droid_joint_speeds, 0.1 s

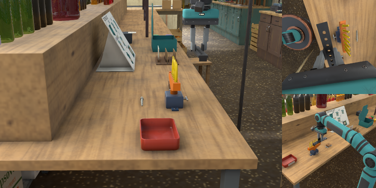R joints -4 -7 92 0 95 83, 581 34 1101, 0 0 -100, 98 19 0, 29. Camera 575 1139 1290, 17 -93 -31, -98 -18 -1

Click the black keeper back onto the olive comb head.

[-0.05, 0.35, -0.43, 0.00, 0.08, 0.05, 0.82]
